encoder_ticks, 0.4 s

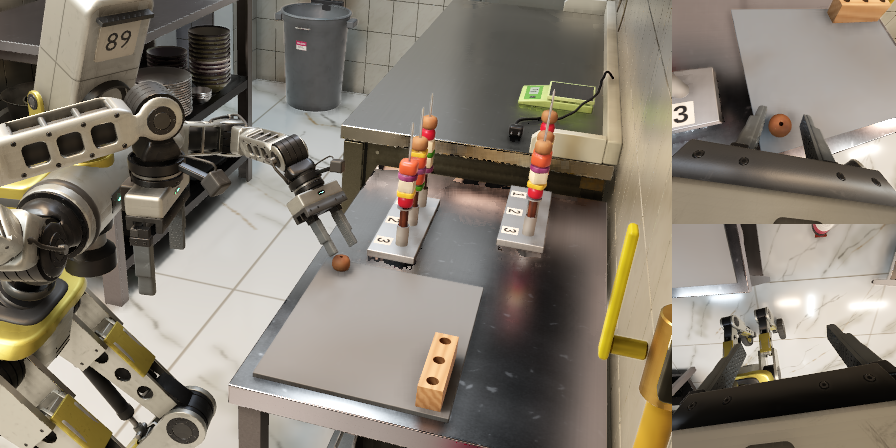R joints 7 129 27 114 -40 99 -144, 279 -292 276, 0 0 -100, 0 -100 0, 110. L joints 48 65 -45 127 -116 62 22, 464 188 65, 58 -40 -71, -56 -83 0, 46. Torso joints 237. Base. Camera 603 -1158 812, -10 88 -46, 99 14 5
2129,3517,2355,3350,1596,3176,411,110,2593,2787,1532,3493,728,2751,2297,46,237,0,0,2048

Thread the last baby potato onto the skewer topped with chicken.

2129,3516,2355,3350,1596,3176,411,110,2541,2787,1512,3483,674,2698,2296,46,237,0,0,2048
